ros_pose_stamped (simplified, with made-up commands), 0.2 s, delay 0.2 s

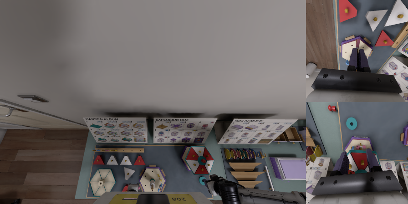R 22 -336 214, 0 0 -100, -25 97 0, 48. L -32 109 173, 0 0 -100, 100 -1 0, 5. Base. Head 0 69. Camera 216 0 995, 36 0 -93, 0 -100 0
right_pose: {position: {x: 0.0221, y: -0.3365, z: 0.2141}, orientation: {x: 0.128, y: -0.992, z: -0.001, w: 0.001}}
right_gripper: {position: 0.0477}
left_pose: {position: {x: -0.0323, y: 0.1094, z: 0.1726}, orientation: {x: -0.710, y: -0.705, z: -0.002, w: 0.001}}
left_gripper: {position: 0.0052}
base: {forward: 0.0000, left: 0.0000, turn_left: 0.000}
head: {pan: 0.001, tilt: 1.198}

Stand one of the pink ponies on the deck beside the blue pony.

right_pose: {position: {x: 0.0224, y: -0.3366, z: 0.2143}, orientation: {x: 0.128, y: -0.992, z: -0.001, w: 0.000}}
left_pose: {position: {x: -0.0731, y: 0.0179, z: 0.1704}, orientation: {x: -0.707, y: -0.708, z: -0.002, w: 0.001}}
left_gripper: {position: 0.0002}
base: {forward: 0.0000, left: -0.0002, turn_left: 0.000}
